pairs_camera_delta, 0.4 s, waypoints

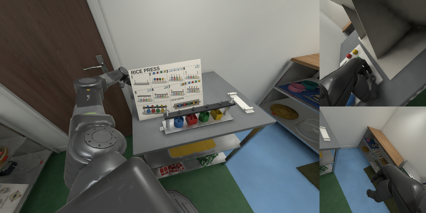R 582 170 42, 8 71 70, 76 -50 41, 12, tips 14 28 125, 15 66 126, 6 43 74, -10 41 66, -22 39 60. L -135 -76 829, 8 71 70, -100 8 4, 17, tips 17 -24 106, 17 -69 107, 6 -44 75, -10 -41 66, -21 -39 59. Base. Head 50 41. Camera 519, -8 -71 -70

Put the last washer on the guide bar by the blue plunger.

R: position x=+0 y=+0 z=+0 rotation rx=+0.0 ry=-0.1 rz=+0.1 thumb thumb_x=+0 thumb_y=+0 thumb_z=+0 index index_x=+0 index_y=+0 index_z=+0 middle middle_x=+0 middle_y=+0 middle_z=+0 little little_x=+1 little_y=+0 little_z=-1 | L: position x=+0 y=+1 z=+1 rotation rx=+0.0 ry=+0.0 rz=+0.1 grip=-6 thumb thumb_x=+0 thumb_y=-4 thumb_z=+0 index index_x=+0 index_y=+4 index_z=+1 middle middle_x=+0 middle_y=-1 middle_z=-1 ring ring_x=+0 ring_y=+0 ring_z=+0 little little_x=+0 little_y=+0 little_z=+0 | base forward=+0 left=+0 turn_left=+0.0 | head pan=-0.1 tilt=+0.0
